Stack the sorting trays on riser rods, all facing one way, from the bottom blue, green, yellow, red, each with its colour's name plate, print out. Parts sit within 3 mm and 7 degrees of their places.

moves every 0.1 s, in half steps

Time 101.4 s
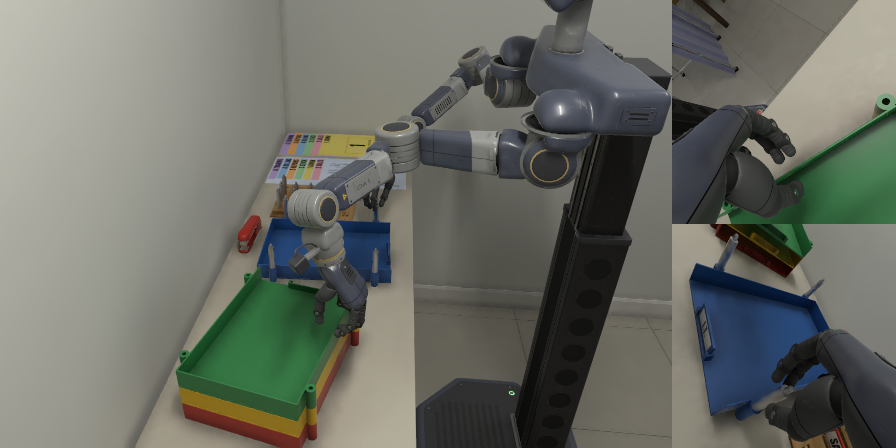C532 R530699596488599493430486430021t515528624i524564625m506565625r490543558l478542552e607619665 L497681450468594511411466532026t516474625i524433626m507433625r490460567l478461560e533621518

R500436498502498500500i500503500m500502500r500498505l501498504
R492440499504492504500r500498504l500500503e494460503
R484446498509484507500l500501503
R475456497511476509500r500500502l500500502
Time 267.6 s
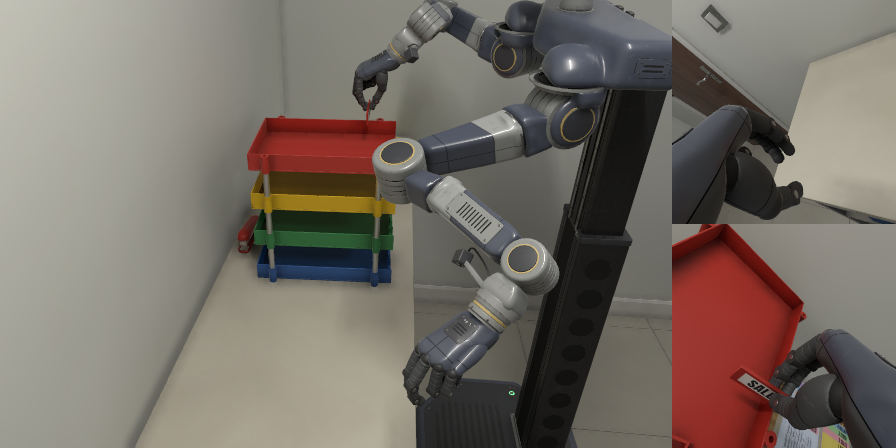C532 R523622584496599514401494510000t515539624i524554625m506554625r490543556l478541551e569578651 L534667396485598492586517547027t515474624i523431625m506432625r490460566l478461559e530614474

R570504422e428466431
R568512426502500498500e436460424
R553524446502500498500e449474433
R527534473
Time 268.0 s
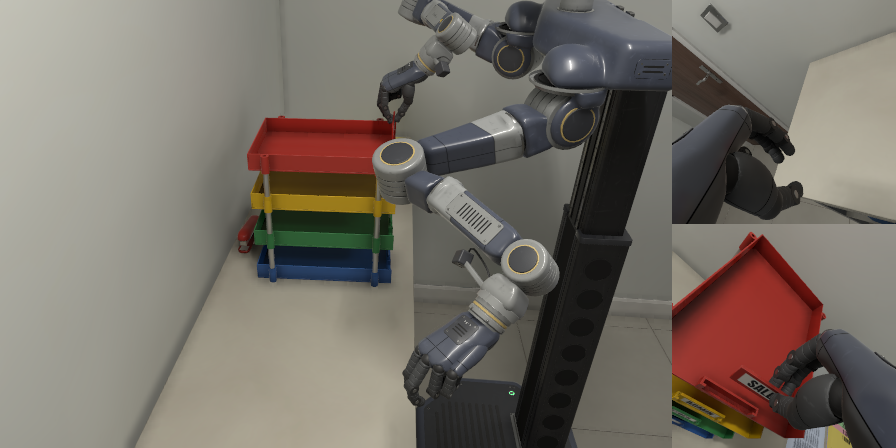C532 R536625569496599517401495510000t515539624i524554625m506554625r490543556l478541551e555571636 L534667395485598492586517547027t515474624i523431625m506432625r490460566l478461559e530614474

R509530493
R504516504
hold
hold
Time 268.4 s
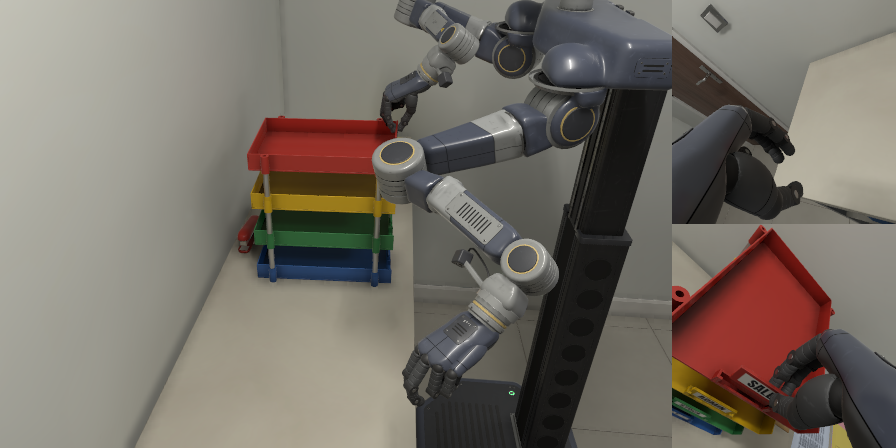C532 R537629568497599516401495510000t515539624i524554625m506554625r490543556l478541551e553573634 L534667396485598492586517547027t515474624i523431625m506432625r490460566l478461559e530614474

hold
R502502498500498498500
R502504500498496496500
R502506502496494496500m499494496
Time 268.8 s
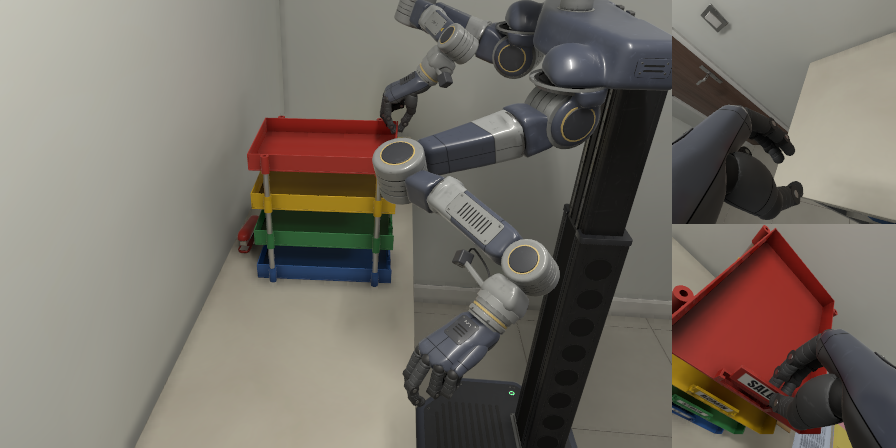C532 R537630568498599516400497509000t515539624i524554625m506554625r490543556l478541551e554573635 L534667395485598492586517547027t515474624i523431625m506432625r490460566l478461559e530614473

R504506504498496496500
R504508504498498496500
R502510502
R500508500
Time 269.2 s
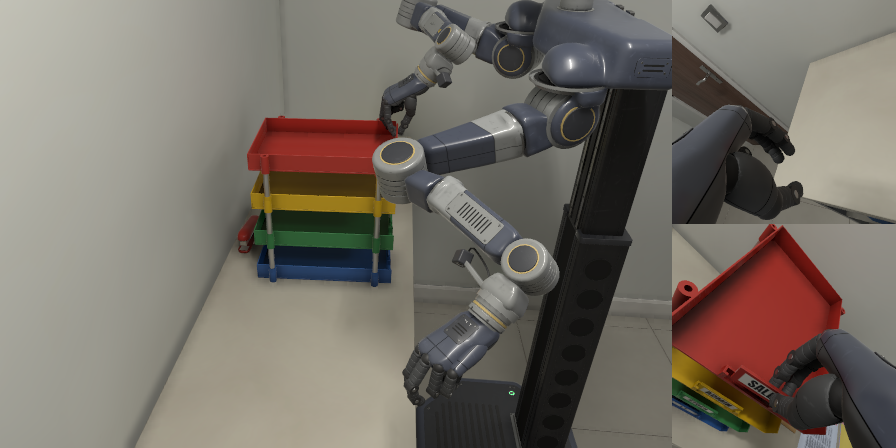C532 R537632568500599514400499507000t515539624i524554625m506553625r490543556l478541551e555575637 L534667396485598492586517547027t515474624i523431625m506432625r490460566l478461559e530614474

R500506500
R498502500
R498500500
R500500500
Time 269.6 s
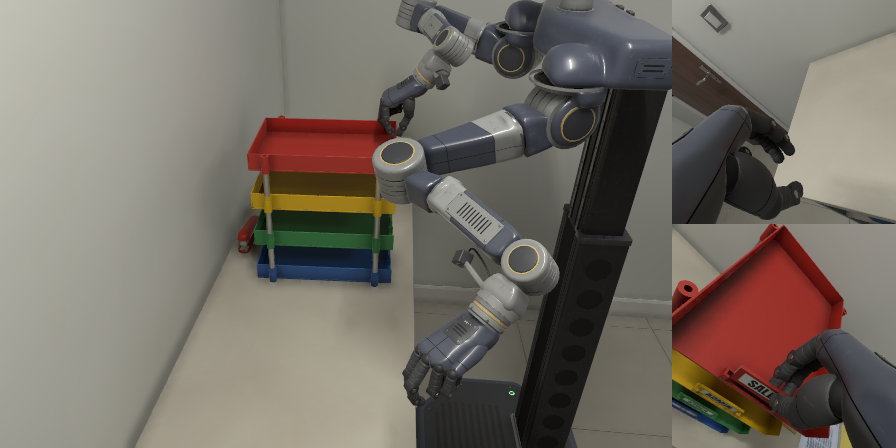C532 R537632568500599514400499507000t515539624i524554625m506553625r490543556l478541551e555576637 L534667396485598492586517547027t515474624i523431625m506432625r490460566l478461559e530614474

R502500496
R499500494500498500500
R499500494500496500500
R500500498494494501500
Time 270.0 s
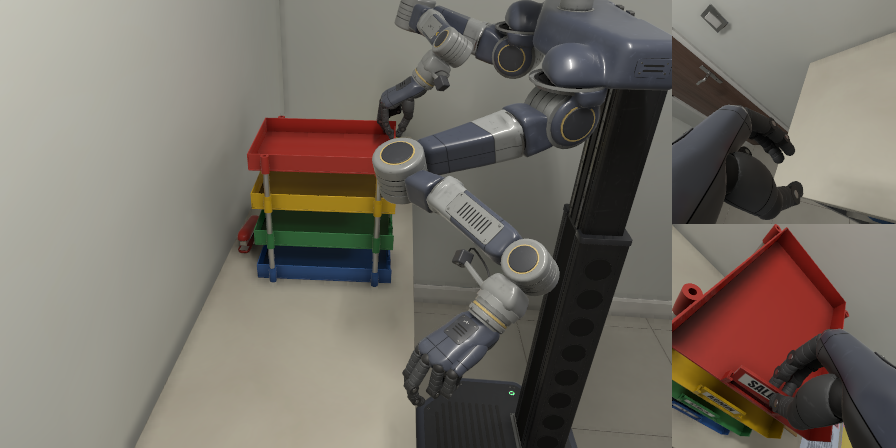C532 R536633567500599514400500505000t515539624i524554625m506553625r490543556l478541551e554576636 L534667396485598492586517547027t515474624i523431625m506432625r490460566l478461559e530614474

R498504504486492501500
R501506508482494502500
R503506510484498502500t501510497m500495498e532522539
R503506508486500501500e529514529
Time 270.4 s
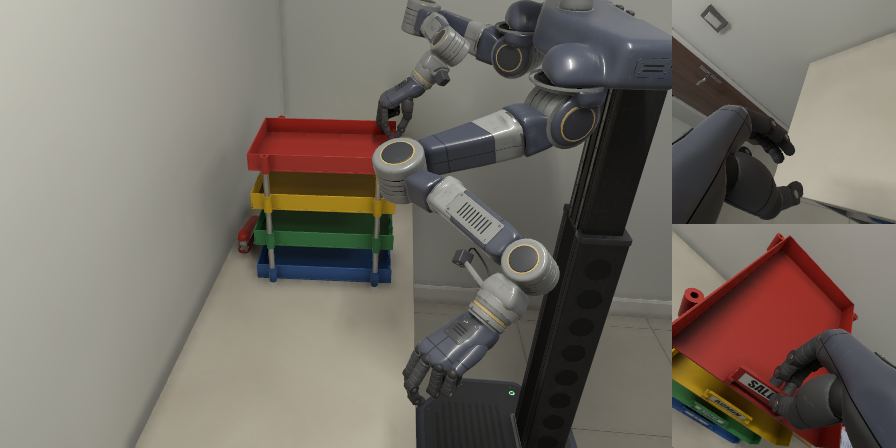C532 R536634567499600503400499501000t515539624i524554625m506553624r490543556l478541551e560581644 L534667396485598492586517547027t515474624i523431625m506432625r490460566l478461559e530614473

R502506504490500501500e520516522
R504508502
R506512501498502500500
R506512501
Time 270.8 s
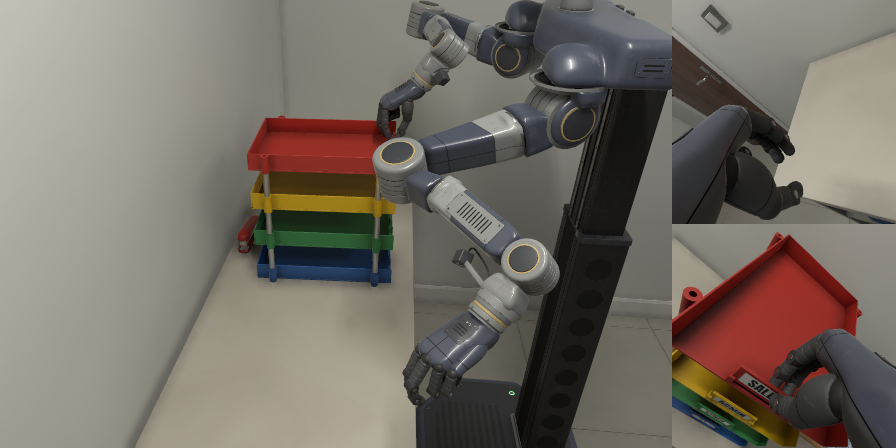C532 R536636568499600498400499502000t515539624i524554625m506553625r490543556l478541551e562584647 L534667396485598492586517547027t515474624i523431625m506432625r490460566l478461559e530614474

R508508501500502500500
hold
hold
R504500500
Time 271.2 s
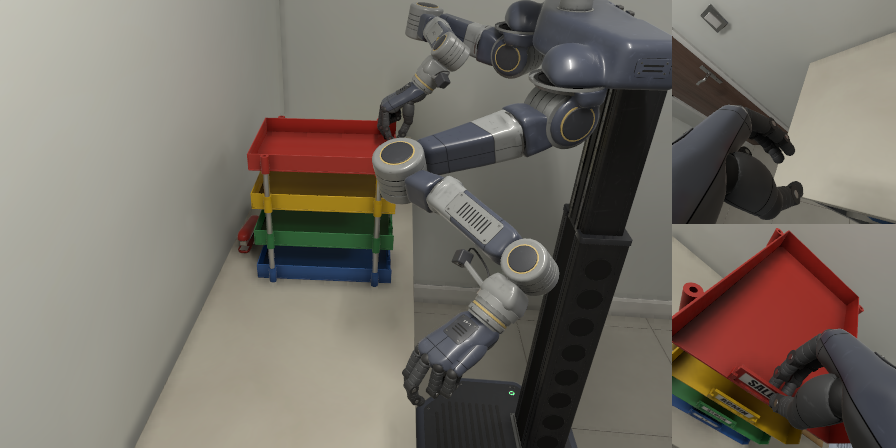C532 R537637568499600498400499503000t515539624i524554625m506553625r490543556l478541551e562584646 L534667396485598492586517547027t515474624i523431625m506432625r490460566l478461559e530614474

hold
Rt500510497
Rt500505498i499498499m500498499
R500498502t500499500i500501500m500501500
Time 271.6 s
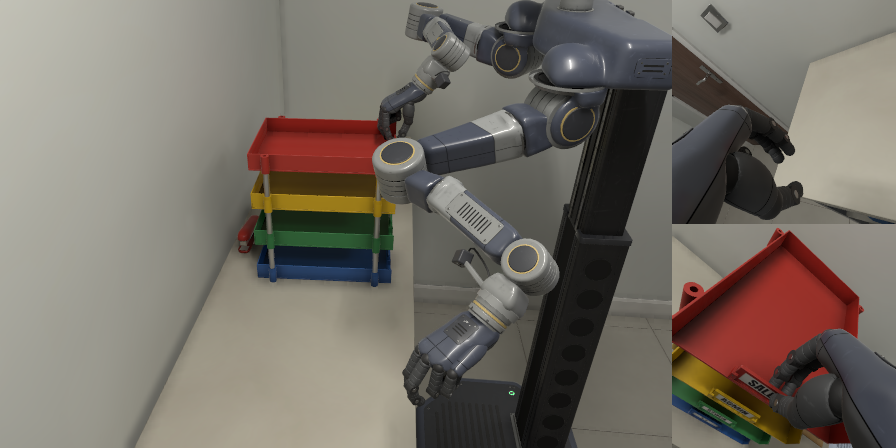C532 R537637567499600498400499503000t515539624i524554625m506554625r490543556l478541551e562584646 L534667396485598492586517547027t515474624i523431625m506432625r490460566l478461559e530614473

Rt500498500i500502500m500502500
Rt500499500i500501500m500500499
R502484502t500499500i500501500m500501500
R502464502t500497500i500503500m500503500
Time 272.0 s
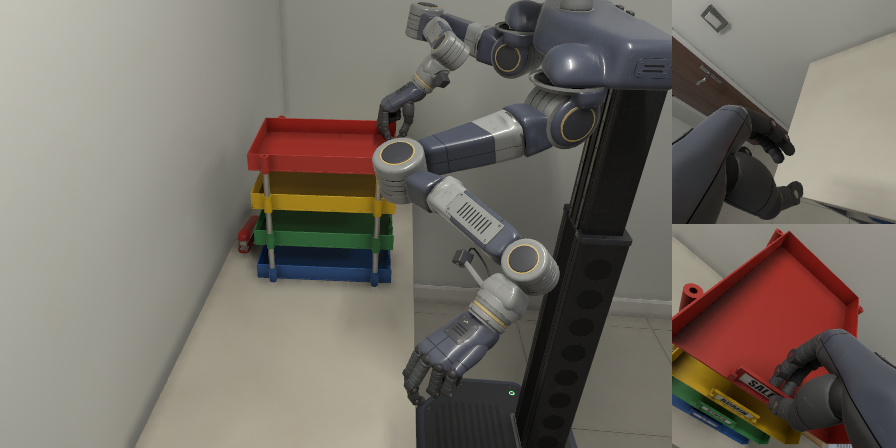C532 R536636568499600498400499503003t515537624i524556625m506555625r490543556l478541551e562584647 L534667396485598492586517547027t515474624i523431625m506432625r490460566l478461559e530614473

R501458524t500489500i500511500m500512501r500499502l501498502
R496466559t500481500i500518500m500520500r500498506l500498505e574500556
R495476587t500481500i500519500m500520500r500498504e610512573
R495486599r500497504e624528567
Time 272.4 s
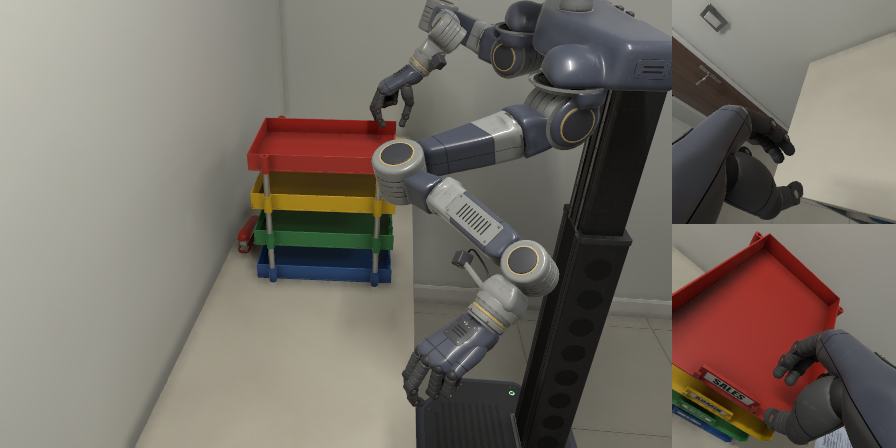C532 R535629578499600499400499503038t515520625i524573625m506574625r490541560l478539555e576583656 L534667395485599492586517547027t515474624i523431625m506432625r490460566l478461559e530614473

R493490599i500506500r500499505l501500502e625538555
R492490597e619538538
R492490595r500501503l501500502e607536523
R490490596r500500502l500500502e596534512
